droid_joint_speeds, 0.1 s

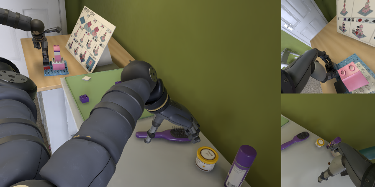R joints 66 110 -55 135 -107 73 -119, 370 -449 1051, 0 0 -100, 88 -48 0, 96, tips 15 -12 123, 21 106 124, 4 106 125, -13 107 122, -28 104 102. L joints 99 76 -121 96 50 -68 100, 502 550 864, 1 -1 -100, -43 -90 1, 38, tips 15 -20 124, 23 -73 125, 7 -73 125, -10 -41 62, -22 -40 56. Torso joints 675. Base. Camera -37 -701 1492, 62 56 -56, 71 -70 9

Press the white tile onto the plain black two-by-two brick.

[0.00, 0.02, -0.01, 0.00, 0.00, -0.02, -0.01, 0.00, 0.000, 0.000, 0.000, 0.000, 0.000, 0.000, 0.000, 0.000, 0.000, 0.000, 0.000, 0.000, 0.000, 0.000, 0.000, 0.18, 0.11, 0.13, 0.12, 0.09, -0.23, -0.20, 0.60, 0.000, 0.000, 0.000, 0.000, 0.000, 0.000, 0.000, 0.000, 0.000, 0.001, 0.000, 0.009, 0.000, 0.000, 0.000, 0.000, 0.000, 0.000, 0.00]
